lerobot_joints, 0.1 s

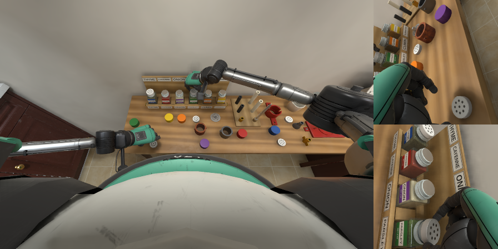R joints 57 34 -80 89 50 -43 -3, 518 -37 923, 21 -12 -97, 50 87 0, 22, tips 13 21 124, 15 71 125, 7 44 65, -10 42 58, -22 41 52. L joints 54 76 -110 130 8 -24 22, 265 172 867, 26 11 -96, -34 94 1, 33, tips 15 -14 124, 15 -79 126, 6 -44 74, -10 -40 66, -21 -39 59. Torso joints 396. Base. Head 0 63. Camera 68 0 1434, 44 0 -90, 0 -100 0
{"right_j1.pos": 57.4, "right_j2.pos": 33.9, "right_j3.pos": -80.2, "right_j4.pos": 89.4, "right_j5.pos": 50.2, "right_j6.pos": -42.7, "right_j7.pos": -3.4, "right_grip.pos": 23, "right_thumb_x.pos": 13.1, "right_thumb_y.pos": 20.9, "right_thumb_z.pos": 124.2, "right_index_x.pos": 14.8, "right_index_y.pos": 71.0, "right_index_z.pos": 125.3, "right_middle_x.pos": 6.7, "right_middle_y.pos": 44.3, "right_middle_z.pos": 65.3, "right_ring_x.pos": -9.9, "right_ring_y.pos": 41.8, "right_ring_z.pos": 58.4, "right_little_x.pos": -21.8, "right_little_y.pos": 41.5, "right_little_z.pos": 52.4, "left_j1.pos": 53.9, "left_j2.pos": 76.0, "left_j3.pos": -109.6, "left_j4.pos": 129.9, "left_j5.pos": 7.6, "left_j6.pos": -24.2, "left_j7.pos": 21.8, "left_grip.pos": 34, "left_thumb_x.pos": 15.1, "left_thumb_y.pos": -13.9, "left_thumb_z.pos": 124.2, "left_index_x.pos": 14.9, "left_index_y.pos": -79.4, "left_index_z.pos": 125.6, "left_middle_x.pos": 6.0, "left_middle_y.pos": -43.7, "left_middle_z.pos": 74.2, "left_ring_x.pos": -9.9, "left_ring_y.pos": -40.1, "left_ring_z.pos": 65.9, "left_little_x.pos": -21.1, "left_little_y.pos": -39.1, "left_little_z.pos": 59.3, "t1.pos": 395.8, "forward.pos": 0.0, "left.pos": 0.0, "turn_left.pos": 0.0, "pan.pos": -0.1, "tilt.pos": 63.0}

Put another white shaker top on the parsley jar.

{"right_j1.pos": 57.0, "right_j2.pos": 33.6, "right_j3.pos": -80.3, "right_j4.pos": 88.5, "right_j5.pos": 50.0, "right_j6.pos": -42.1, "right_j7.pos": -3.6, "right_grip.pos": 7, "right_thumb_x.pos": 13.6, "right_thumb_y.pos": 27.4, "right_thumb_z.pos": 123.2, "right_index_x.pos": 15.5, "right_index_y.pos": 64.5, "right_index_z.pos": 124.3, "right_middle_x.pos": 6.7, "right_middle_y.pos": 44.3, "right_middle_z.pos": 65.4, "right_ring_x.pos": -10.0, "right_ring_y.pos": 41.8, "right_ring_z.pos": 58.6, "right_little_x.pos": -21.5, "right_little_y.pos": 41.5, "right_little_z.pos": 52.4, "left_j1.pos": 53.9, "left_j2.pos": 76.0, "left_j3.pos": -109.7, "left_j4.pos": 129.9, "left_j5.pos": 7.7, "left_j6.pos": -24.2, "left_j7.pos": 21.8, "left_grip.pos": 34, "left_thumb_x.pos": 15.2, "left_thumb_y.pos": -13.8, "left_thumb_z.pos": 124.2, "left_index_x.pos": 15.0, "left_index_y.pos": -79.5, "left_index_z.pos": 125.6, "left_middle_x.pos": 6.0, "left_middle_y.pos": -43.7, "left_middle_z.pos": 74.3, "left_ring_x.pos": -10.0, "left_ring_y.pos": -40.8, "left_ring_z.pos": 65.1, "left_little_x.pos": -21.6, "left_little_y.pos": -39.1, "left_little_z.pos": 58.9, "t1.pos": 395.8, "forward.pos": -0.2, "left.pos": 0.0, "turn_left.pos": 0.0, "pan.pos": -0.1, "tilt.pos": 63.0}
